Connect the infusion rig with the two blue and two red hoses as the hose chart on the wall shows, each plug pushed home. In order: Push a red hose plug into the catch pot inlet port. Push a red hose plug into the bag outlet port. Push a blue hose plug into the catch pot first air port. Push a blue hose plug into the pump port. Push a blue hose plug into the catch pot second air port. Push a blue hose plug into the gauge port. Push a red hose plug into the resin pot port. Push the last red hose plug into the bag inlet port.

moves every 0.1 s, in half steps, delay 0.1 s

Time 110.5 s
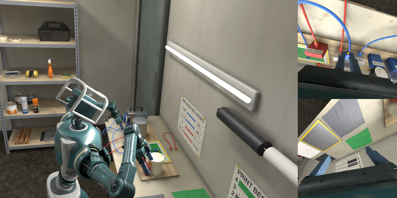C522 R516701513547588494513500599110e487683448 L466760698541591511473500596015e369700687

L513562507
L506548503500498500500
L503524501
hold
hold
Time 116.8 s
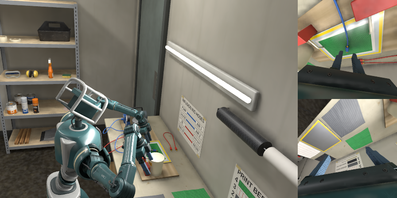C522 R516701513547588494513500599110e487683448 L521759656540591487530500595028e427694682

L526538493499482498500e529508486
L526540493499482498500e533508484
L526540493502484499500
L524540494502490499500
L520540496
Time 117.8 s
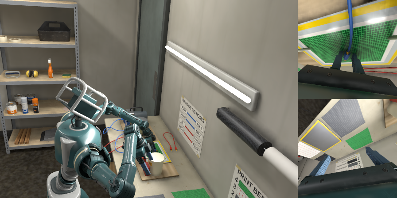C522 R516701513547588494513500599110e487683448 L530774654542590492518500598028e437701677

L500500500500500500471
hold
hold
hold
hold
hold
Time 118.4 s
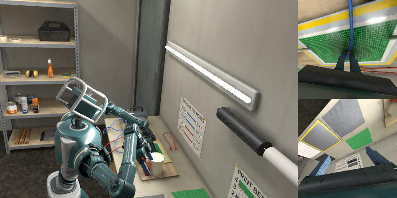C522 R516701513547588494513500599110e487683448 L530774654542590493518500598015e437701677

L500496500
L499480498
L493462499
L462454502500496500500
L429454507500492500500e434458534
L405454509498490501500
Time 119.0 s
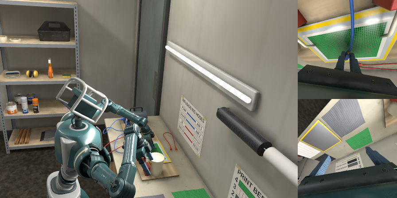C522 R516701513547588494513500599110e487683448 L522765654543590494515499599015e430695681

L396456509498488501500
L395460512498486501500
L397466520499486503500
L398470538499488503500e394496519
L405476556498488501500e390502512
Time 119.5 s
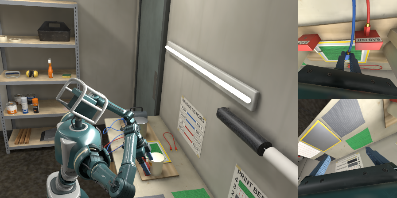C522 R516701513547588494513500599110e487683448 L493754662543590499503500600015e403690689

L419488576498488501500
L428496589501486502500
L437498598501486502500
L443500600500486500500
L445502603500486500500
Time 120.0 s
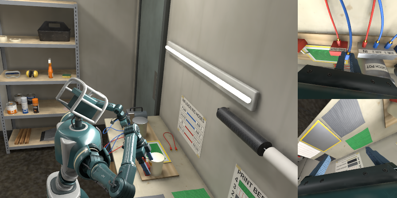C522 R516701513547588494513500599110e487683448 L477752684543590503492500600015e379695689

L445502600500488500500
L445502600500488500500
L445500600500486500500
L445500600501486502500
L447506599501488502500
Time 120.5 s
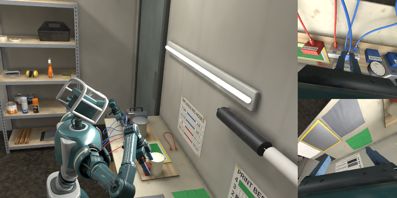C522 R516701513547588494513500599110e487683448 L462753714542590509479500598015e367700686

L453522597500488500500
L464540588500490500500
L484560566
Re501500502 L503570539503496501500e531494511
L511562519
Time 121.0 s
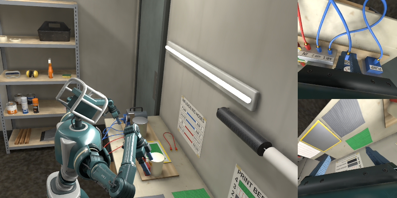C522 R516701513547588494513500599110e487683448 L457765731541591511473501596015e370700687

L511542508502498499500
L505524502
hold
hold
hold
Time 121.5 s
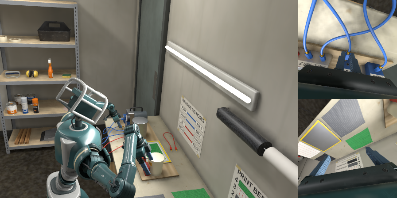C522 R516701513547588494513500599110e487683448 L458770732541590512472500596015e373700688

hold
L510498515500498500500
L520496528500496500500
L522496524
L518498513
L515498507
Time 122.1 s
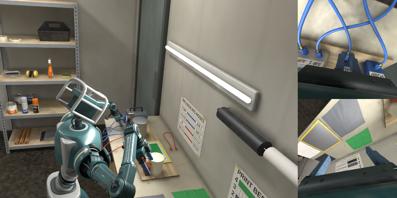C522 R516701513547588494513500599110e487683448 L462770736541591512471500596015e379699689

L516500505
L516500505
L519498506
L522500506
L524500507
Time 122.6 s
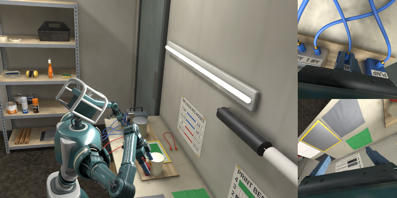C522 R516701513547588494513500599110e487683448 L465770737540591512470501596015e383699690

L527500508
L531500511
L528500510
hold
hold
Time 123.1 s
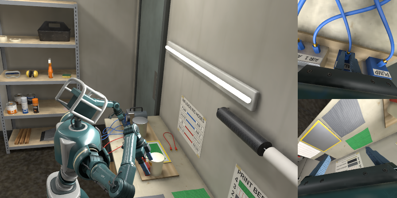C522 R516701513547588494513500599110e487683448 L467770738539592511471501596015e386699690

hold
L516500505
L508500502
L502500499
L496500497
hold
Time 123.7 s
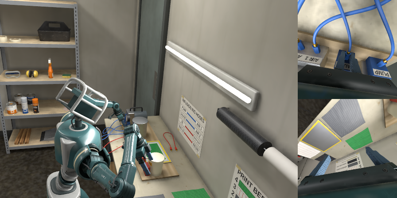C522 R516701513547588494513500599110e487683448 L467770738540591512471500596015e384699690

hold
hold
L499498498500500500513
L502498499
L503498501
L503498501
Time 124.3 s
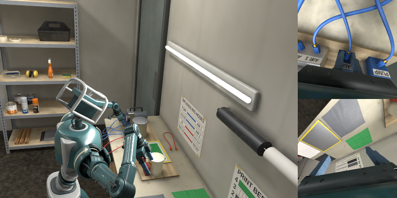C522 R516701513547588494513500599110e487683448 L467770737541590513470500596028e384699690

L497484499
L494462497
L489436492e474482494
L485420485
L479416470498500501500
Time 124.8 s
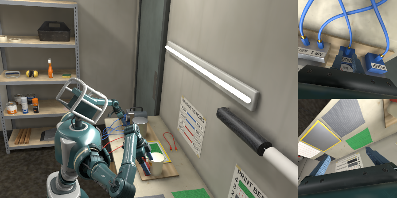C522 R516701513547588494513500599110e487683448 L465760737541590513470500596028e379697689

L476422452
L473434435
L472450420
L473462412
L471468409
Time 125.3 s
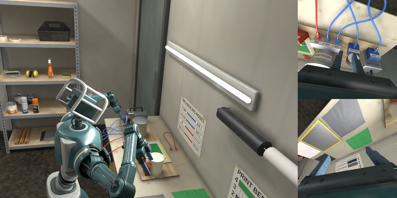C522 R516701513547588494513500599110e487683448 L458742721541590513470500595028e364700685

L471470409498502501500
L471472409
L476474419
L480478431
L485484447
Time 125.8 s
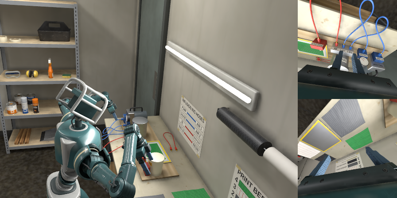C522 R516701513547588494513500599110e487683448 L450734699541590513470499596028e355705681

L489490463
L494494481
hold
hold
hold
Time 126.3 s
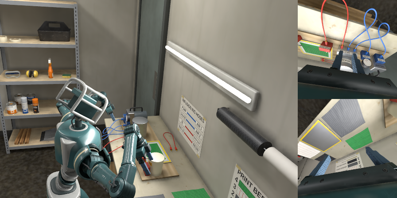C522 R516701513547588494513500599110e487683448 L448732692540591513471500596028e354706680

B500501499
B499503495
B498507490
B497511484
B496515478
B495518473
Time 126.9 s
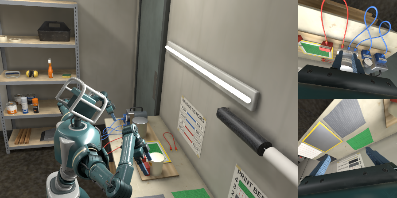C522 R511701512547588492518500598110e479683448 L451732694541591511475500597028e356706685

B494521469
B494524464
B493527460
B493530456
B492532452
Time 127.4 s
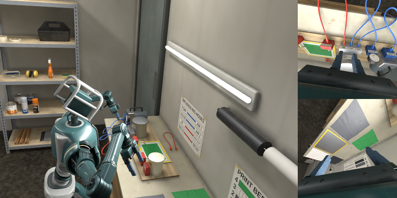C522 R498701509545588486529500596110e455683450 L460732697542591506487500599028e366706702

B492534449
B491536446
B491538444
B490539442
B490540440
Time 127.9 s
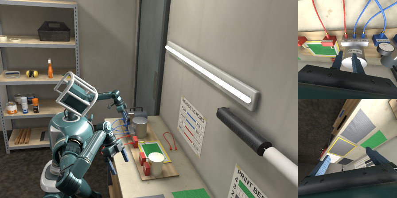C522 R472701508541588477549500587110e420683458 L476732699542591497509500600028e384706723

B490540440
B491541440
B491541440
B491540441
B490539441
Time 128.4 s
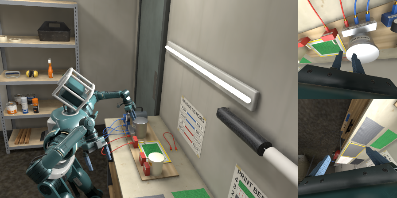C522 R449701512536588469565500576110e386683475 L491732699540591488528500596028e408706742

B491538443
B491536447
B492534450
B492532453
B493529456
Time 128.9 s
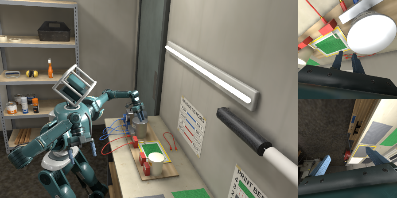C522 R428701520529588462579500561110e359683496 L505732695537591480547500588028e432706753

B493527459
B494523464
B494520470
B495517475
B496514479
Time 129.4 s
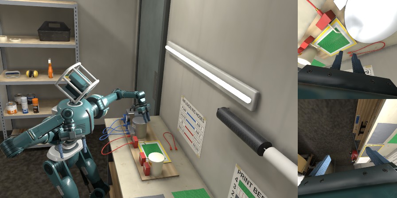C522 R414701528524588459587500550110e343683513 L515732691534591476558500581028e449706758

B497510484
B498507490
hold
hold
hold
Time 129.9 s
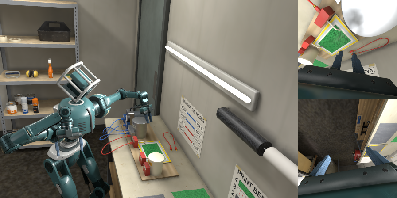C522 R410701531522588458589500546110e340683517 L518732690533591474561500579028e453706759

hold
hold
hold
L514498497500508500500
L529498491500518500500
